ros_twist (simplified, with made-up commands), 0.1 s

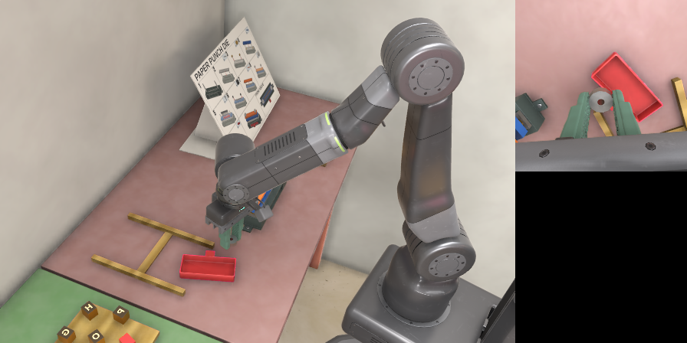R 432 205 95, 0 0 -100, 11 99 0, 25. Base. Camera 18 801 908, 40 -65 -65, -82 -57 7

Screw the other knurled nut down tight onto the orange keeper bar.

twist: {linear: {x: 0.047, y: -0.170, z: 0.052}, angular: {x: 0.02, y: 0.01, z: 1.40}}
gripper: {position: 0.000}
cmd_vel: {linear: {x: 0.000, y: 0.000}, angular: {z: 0.00}}
